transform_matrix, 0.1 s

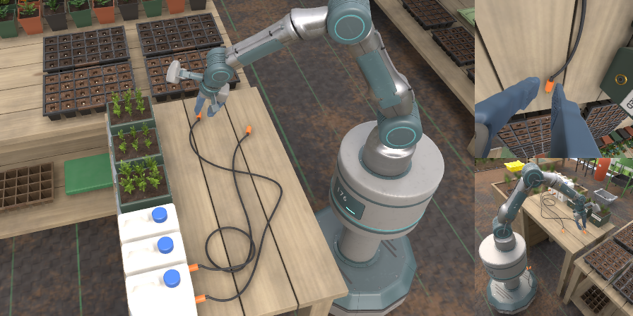R 494 -422 914, 13 -36 -92, 83 -47 30, 26. Base. Camera 966 598 1973, -34 -56 -76, -86 52 0
matrix: 0.539 0.832 0.133 0.494 0.808 -0.467 -0.358 -0.422 -0.236 0.300 -0.924 0.914; gripper: 0.026
base: 0.000 0.000 0.000

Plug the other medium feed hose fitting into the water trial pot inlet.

matrix: 0.538 0.833 0.128 0.495 0.807 -0.465 -0.364 -0.424 -0.244 0.299 -0.923 0.909; gripper: 0.021
